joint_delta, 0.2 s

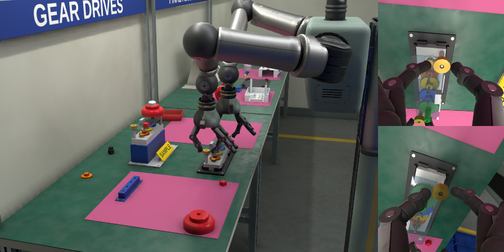R joints 109 20 -120 122 -61 4 -14, 405 -80 83, 0 0 -100, -92 -38 0, 29, tips 0 -24 145, 23 99 132, 0 23 147, -23 97 134. L joints 103 24 -113 114 -69 3 -2, 447 89 83, 0 -1 -100, 100 0 0, 29, tips 0 24 145, 23 -101 130, 0 -22 146, -23 -98 133. Torso joints 719. Base. Camera 115 1469 642, 26 -91 -32, -96 -27 -1

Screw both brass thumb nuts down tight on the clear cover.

R499501501500499500506495t500503500i500504497m500496500r500506495 L500501499500501500492497t500497500i500499499m500503500r500496497 B500500500
